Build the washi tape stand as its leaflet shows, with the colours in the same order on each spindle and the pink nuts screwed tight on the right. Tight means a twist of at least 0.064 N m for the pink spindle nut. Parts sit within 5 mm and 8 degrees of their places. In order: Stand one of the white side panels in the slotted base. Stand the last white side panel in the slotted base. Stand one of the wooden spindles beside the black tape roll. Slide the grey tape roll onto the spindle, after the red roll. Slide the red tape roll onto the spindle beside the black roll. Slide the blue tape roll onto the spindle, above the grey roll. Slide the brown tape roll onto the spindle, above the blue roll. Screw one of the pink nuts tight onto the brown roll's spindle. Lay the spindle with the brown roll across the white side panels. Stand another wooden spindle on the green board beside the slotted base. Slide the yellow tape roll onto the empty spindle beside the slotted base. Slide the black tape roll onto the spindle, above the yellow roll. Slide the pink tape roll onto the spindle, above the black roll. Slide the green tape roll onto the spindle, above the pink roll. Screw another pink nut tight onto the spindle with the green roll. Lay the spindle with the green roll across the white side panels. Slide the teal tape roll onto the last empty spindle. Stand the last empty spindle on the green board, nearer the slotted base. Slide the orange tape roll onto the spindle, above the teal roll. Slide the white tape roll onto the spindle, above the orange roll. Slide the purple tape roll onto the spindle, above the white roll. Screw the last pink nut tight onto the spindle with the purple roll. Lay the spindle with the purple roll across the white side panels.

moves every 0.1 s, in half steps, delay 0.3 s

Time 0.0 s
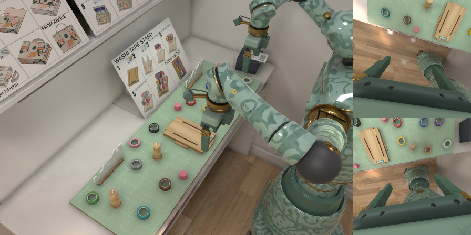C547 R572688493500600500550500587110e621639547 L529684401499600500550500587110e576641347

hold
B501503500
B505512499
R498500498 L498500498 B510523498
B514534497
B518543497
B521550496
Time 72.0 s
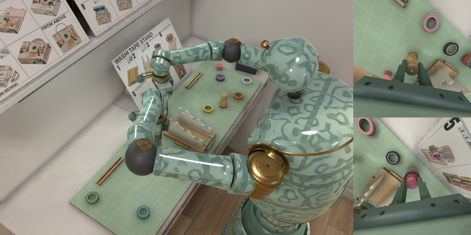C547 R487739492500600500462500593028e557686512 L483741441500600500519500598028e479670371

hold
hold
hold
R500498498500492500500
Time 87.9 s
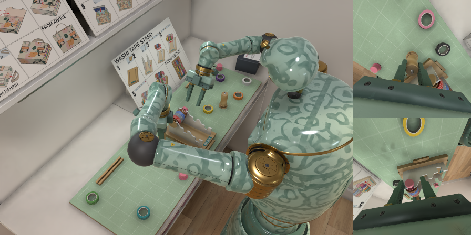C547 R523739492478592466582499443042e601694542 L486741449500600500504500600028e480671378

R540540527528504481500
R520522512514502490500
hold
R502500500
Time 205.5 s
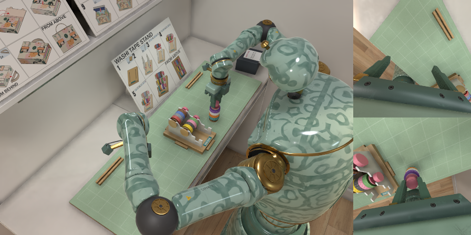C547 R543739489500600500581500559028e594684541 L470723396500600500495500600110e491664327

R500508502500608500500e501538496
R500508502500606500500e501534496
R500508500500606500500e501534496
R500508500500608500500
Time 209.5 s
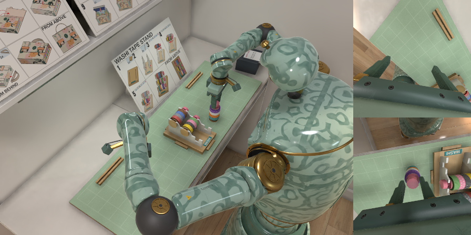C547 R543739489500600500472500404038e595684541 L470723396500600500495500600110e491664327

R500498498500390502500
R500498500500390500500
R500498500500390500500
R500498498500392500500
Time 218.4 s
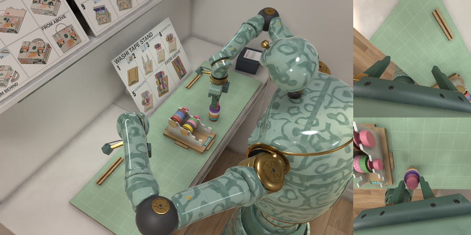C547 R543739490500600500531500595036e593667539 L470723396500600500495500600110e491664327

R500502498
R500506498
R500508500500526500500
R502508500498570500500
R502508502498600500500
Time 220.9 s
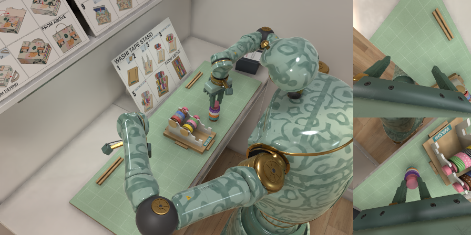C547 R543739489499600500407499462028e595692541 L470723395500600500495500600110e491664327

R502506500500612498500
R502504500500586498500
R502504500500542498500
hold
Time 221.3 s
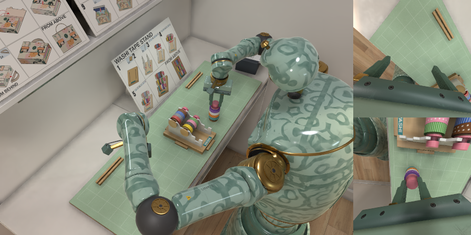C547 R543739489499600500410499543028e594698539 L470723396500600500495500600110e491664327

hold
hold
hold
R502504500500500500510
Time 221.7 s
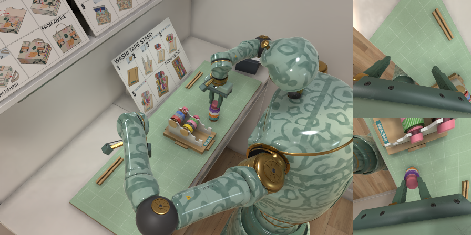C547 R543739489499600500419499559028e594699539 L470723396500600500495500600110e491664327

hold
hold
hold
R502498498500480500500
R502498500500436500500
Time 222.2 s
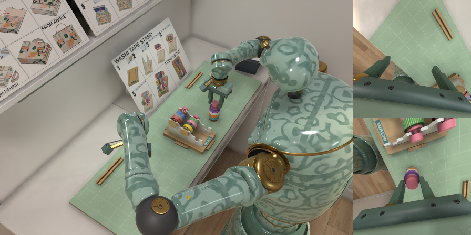C547 R543740489499600500419499559038e594700539 L470723396500600500495500600110e491664327

R502498502500402500500
R502498500500392500500
R502498500500390500500
R502498502500390500500
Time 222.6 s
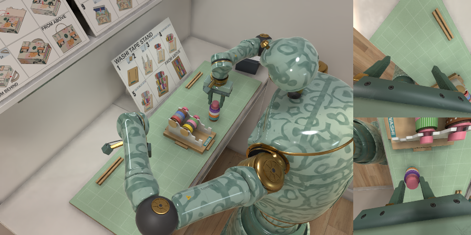C547 R543740489500600500402500520038e594696540 L470723396500600500495500600110e491664327

R502498502500392500500
R502500500500390500500
R500500500500390500500
R500498502500390500500
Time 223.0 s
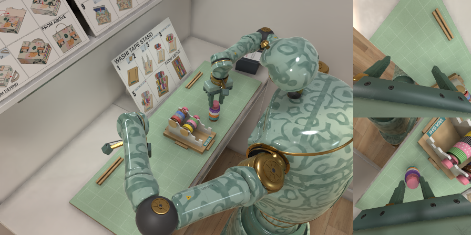C547 R543739490500600500419500441038e595689541 L470723396500600500495500600110e491664327

R500498502500390500500
R500498500500390500500
R500498500500390500500
R500498500500390500500
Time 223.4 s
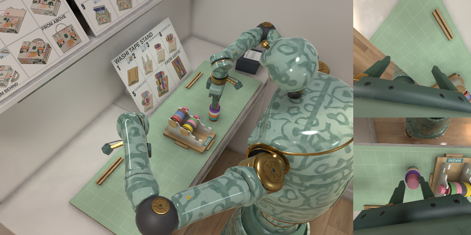C547 R543739490500600500490500401038e595683541 L470723396500600500495500600110e491664327

R500500500498390500500
R498500500498390500500
R498498500500390500500
R500498498500392500500
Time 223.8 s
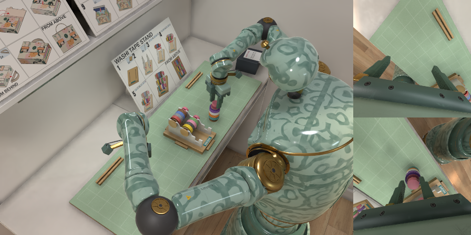C547 R543739490500600500567500426038e595678541 L470723396500600500495500600110e491664327

R500498498500390500500
R500498498500390500500
R500500498500390500500
R500500498500390500500
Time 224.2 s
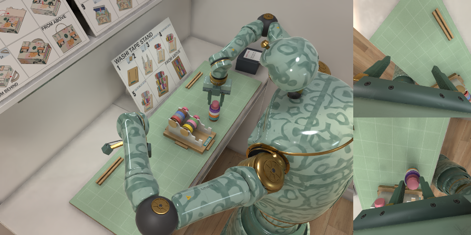C547 R543739490500600500600500500038e594673540 L470723396500600500495500600110e491664327

R502498498500390500500
R502498498500392500500
R502500498500412500500
R500500500500454500500
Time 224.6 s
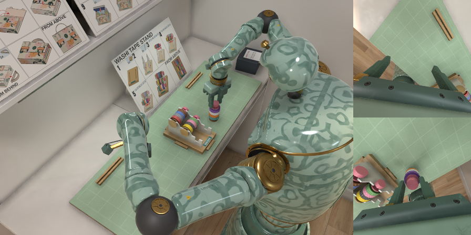C547 R543739490500600501566500575038e593669539 L470723396500600500495500600110e491664327

R500498500
hold
hold
R500500500500502500462
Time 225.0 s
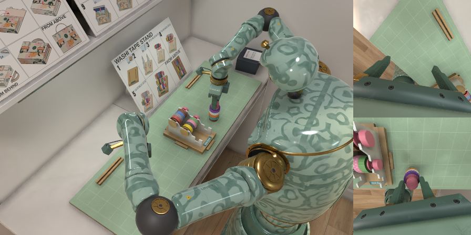C547 R543739490500600500531500595038e593667539 L470723396500600500495500600110e491664327

hold
R502500500500500500500
hold
hold
R500504498
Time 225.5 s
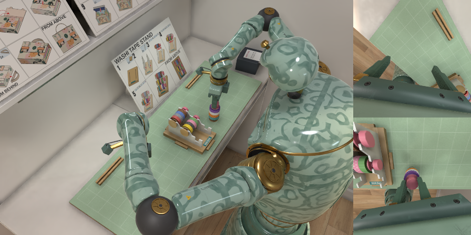C547 R543739490500600501532499595028e593667539 L470723396500600500495500600110e491664327

R500508498500520500500
R502508500498564500500
R502508500498598500500
R502508500498610500500
R502508500500610500500
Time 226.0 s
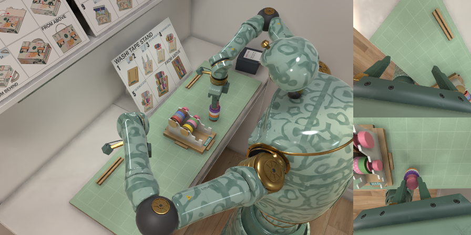C547 R543739489500600501543499590028e593668539 L470723396500600500495500600110e491664327

R502508500500612502500
R504508501500612502500
R502508500498612502500
R502508500500610500500
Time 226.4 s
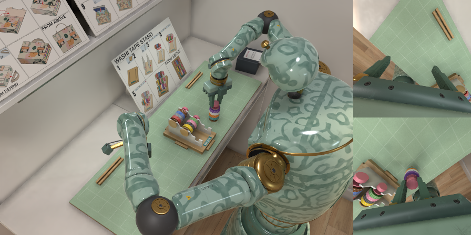C547 R543739490501600501595499530028e594672540 L470723396500600500495500600110e491664327

R502512500500610500500
R502512500500612500500
R502512500500612500500
R502512500500612500500
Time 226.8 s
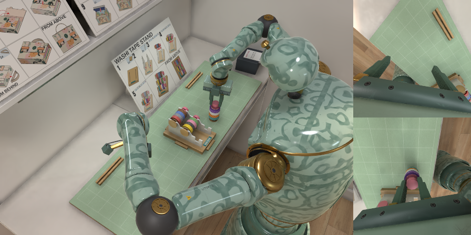C547 R543739490501600500586500449028e594677541 L470723396500600500495500600110e491664327

R502512500502610500500
R502512500502610498500
R502512500500610498500
R502512500500612500500
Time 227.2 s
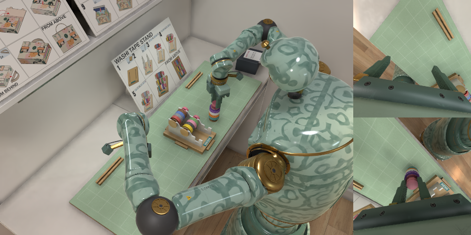C547 R543739489500600499520499402028e595683541 L470723395500600500495500600110e491664327

R502512500502612498500
R502512500500612498500
R502512500500612498500
R500512500500612498500
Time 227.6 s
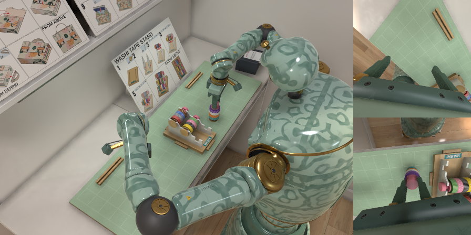C547 R543739489499600499441499419028e595689541 L470723395500600500495500600110e491664327

R500512500500612498500
R500512502500612498500
R502512502500612498500
R502510502500590498500
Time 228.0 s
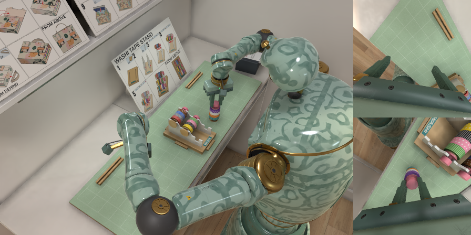C547 R543739489499600500401499490028e594695540 L470723395500600500495500600110e491664327

R502506500500548498500
R502504500
hold
hold
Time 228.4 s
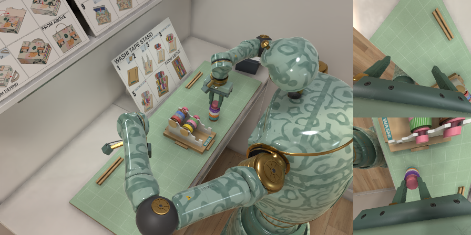C547 R543739489499600500418499557028e594699539 L470723396500600500495500600110e491664327

hold
R502504498500500498516
hold
hold
hold
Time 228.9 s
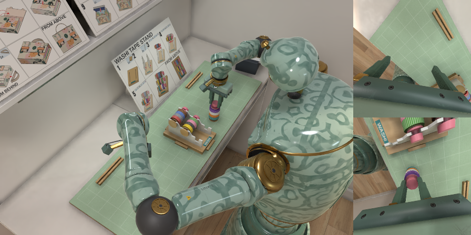C547 R543739489499600500419499559028e594699539 L470723396500600500495500600110e491664327

R500498498488500508500
R498496498467500525500
R498494498451500538500
R498492498444500541500
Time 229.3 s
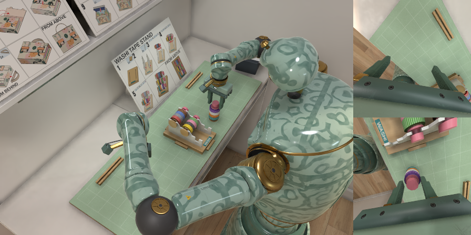C547 R543740489499600499419500559044e596701539 L470723396500600500495500600110e491664327

R498492498444500541500
R496494497446500543500
R498494500455500535500
R500496502477502518500
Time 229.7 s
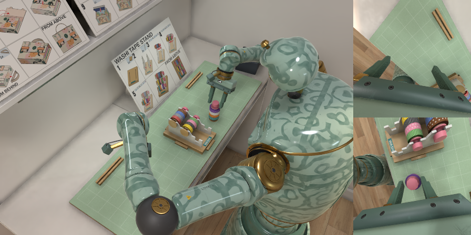C547 R542739488474590464419501559044e621714539 L470723396500600500495500600110e491664327

hold
hold
hold
R500500500500500500460
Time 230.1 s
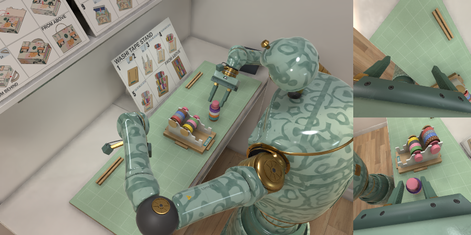C547 R542738488458571443419500559044e633718536 L470723396500600500495500600110e491664327

R500500498500500500460
R500500498500500500490
R502500500500500500490
R500486500502496502490
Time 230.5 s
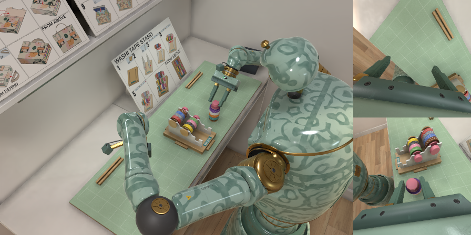C547 R542738488458571443419500559029e633718536 L470723396500600500495500600110e491664327

R500462498503492507500
R497446491511480516500
R495446485522458534500
R493458481532442546500
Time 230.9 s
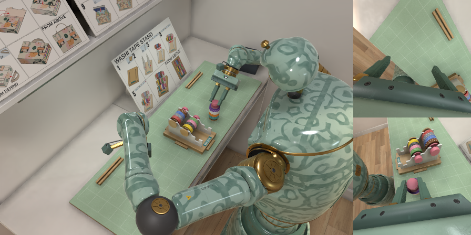C547 R542734488458571443418497557028e632717537 L470723396500600500495500600110e491664327

R493470481536438551500
R493480481533438553500
R494486479533436553500
R494490479535436553500
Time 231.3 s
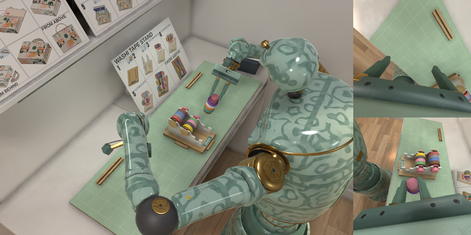C547 R540725485458570442410461518028e627713539 L470723396500600500495500600110e491664327

R493494481537436553500
R493498481536438551500
R493500481536438551500
R494502479535436553500
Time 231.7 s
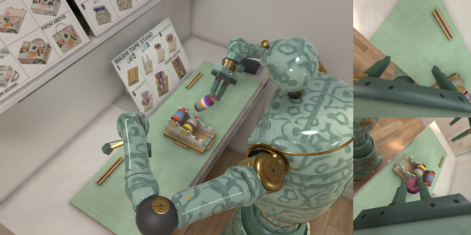C547 R539723480459569440437431464028e623712540 L470723396500600500495500600110e491664327

R493504481537436553500
R493508481537436553500
R493510481535436553500
R493514481535436553500
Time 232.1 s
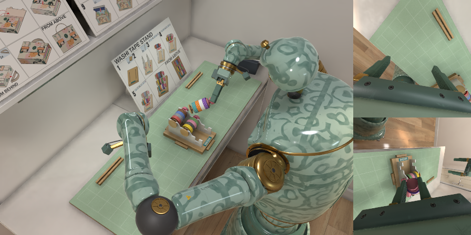C547 R537724476460569440493432427028e619712540 L470723396500600500495500600110e491664327

R493518481535438553500
R493528481536438551500
R493538481536438551500
R495548485529448544500
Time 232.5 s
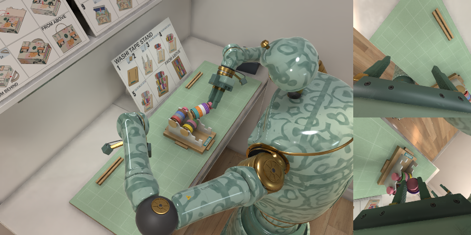C547 R535727471462570440553463424028e616712540 L470723396500600500495500600110e491664327

R499552492516470525500
R500542498508488512500
R502522500
R502504500500500500500
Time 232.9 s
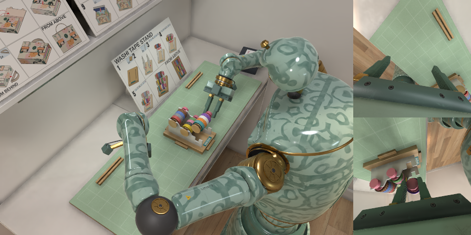C547 R534737468463571440584498445028e615714539 L470723396500600500495500600110e491664327

hold
hold
hold
R499506496498498502500
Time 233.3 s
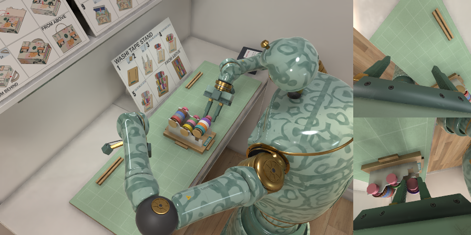C547 R534740468462571440585500447028e616715538 L470723396500600500495500600110e491664327

R499516496
R500518498
R500518498
R500518498
R500518500
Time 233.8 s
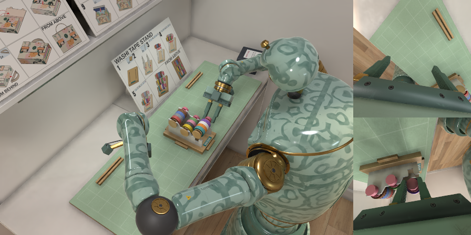C547 R534743467463570439585500447028e616717538 L470723396500600500495500600110e491664327

R500520500
R502522500
R502522500
R502522500
